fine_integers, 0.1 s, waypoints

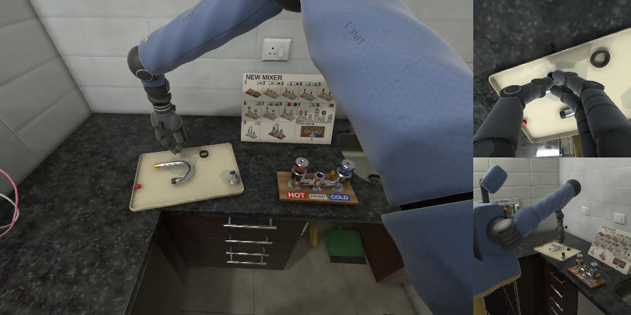R 786 183 69, 1 1 -100, -28 -96 -1, 0, tips 0 -9 176, 15 10 179, -15 7 177. Base. Head -6 44. Camera 139 -8 619, 71 -7 -70, -10 -99 0
78649,18297,6876,-31040,4372,-75,0,0,-925,17642,1517,983,17870,-1517,676,17726,0,0,0,-1021,7658

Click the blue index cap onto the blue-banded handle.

77469,15205,7654,-31044,4565,51,0,0,-597,17491,1517,514,17664,-1517,647,17805,0,-1,0,-843,7680
